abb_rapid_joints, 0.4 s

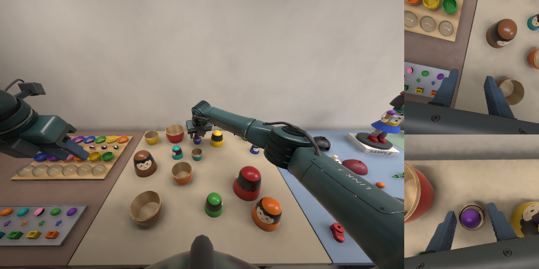R joints 82 -2 -85 44 -115 64 35, 675 25 846, 46 11 -88, 25 -97 0, 49. L joints 135 82 -107 132 -82 94 50, 356 319 1020, 33 0 -94, 1 -100 0, 41. Torso joints 313. Base. Head 0 36. Camera 117 0 1256, 81 0 -59, 0 -100 0
T_ROB_R: MoveAbsJ [82.0,-1.8,-85.4,44.0,-115.0,64.2,35.2], vmax, fine, tool0;
T_ROB_R: g_MoveTo 49.1;
T_ROB_L: MoveAbsJ [134.8,82.4,-107.1,132.1,-82.3,93.8,49.9], vmax, fine, tool0;
T_ROB_L: g_MoveTo 41.0;
Set_torso [312.6];
Set_base [0.0,0.0,0.0];
Set_head [0.0,36.0];

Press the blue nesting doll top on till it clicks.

T_ROB_R: MoveAbsJ [84.1,-0.8,-84.7,46.1,-114.2,66.6,36.1], vmax, fine, tool0;
T_ROB_R: g_MoveTo 58.1;
Set_base [0.2,0.0,0.0];
